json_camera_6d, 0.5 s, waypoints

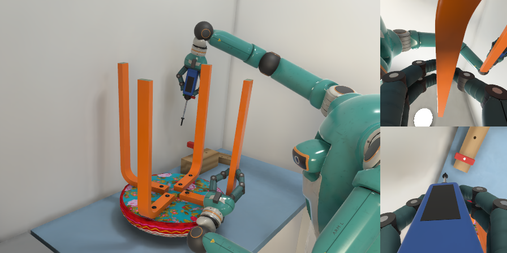R -4 -149 1429, -23 87 43, 94 32 -15, 36, tips 0 -25 145, 12 27 146, -12 28 147. L 131 146 1089, 44 -65 62, -89 -23 40, 13, tips 0 17 145, 12 -13 146, -12 -13 146. Base. Camera 663, 7 -95 -30
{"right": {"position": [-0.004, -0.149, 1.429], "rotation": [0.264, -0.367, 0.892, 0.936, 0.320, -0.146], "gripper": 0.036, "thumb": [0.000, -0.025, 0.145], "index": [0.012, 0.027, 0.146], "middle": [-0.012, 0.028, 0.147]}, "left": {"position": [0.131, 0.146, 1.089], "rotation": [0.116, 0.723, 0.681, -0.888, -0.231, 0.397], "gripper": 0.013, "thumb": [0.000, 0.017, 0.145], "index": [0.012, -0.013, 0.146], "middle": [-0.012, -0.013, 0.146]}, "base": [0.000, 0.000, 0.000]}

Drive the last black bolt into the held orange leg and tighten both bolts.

{"right": {"position": [-0.067, -0.174, 1.319], "rotation": [-0.051, -0.453, 0.890, 0.951, 0.251, 0.182], "gripper": 0.020, "thumb": [0.000, 0.004, 0.132], "index": [0.012, 0.004, 0.139], "middle": [-0.012, 0.004, 0.138]}, "left": {"position": [0.131, 0.146, 1.089], "rotation": [0.115, 0.723, 0.681, -0.888, -0.233, 0.397], "gripper": 0.000, "thumb": [0.000, -0.009, 0.132], "index": [0.012, 0.010, 0.134], "middle": [-0.012, 0.010, 0.135]}, "base": [0.000, 0.000, 0.000]}
